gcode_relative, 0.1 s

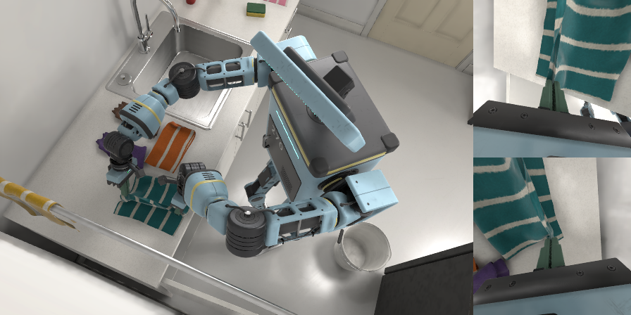R 622 -89 1002, 18 39 -90, 62 67 41, 2. L 462 30 988, 34 19 -92, -63 -68 -37, 3. Base. Camera 469 400 2173, -21 -38 -90, -94 33 7

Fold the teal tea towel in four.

T1 G91 G1 X3.5 Y2.7 Z-7.3 A0.0 B0.0 C0.0 S0.4
T2 G91 G1 X3.1 Y2.3 Z-6.5 A-0.7 B0.2 C-0.1 S1.3
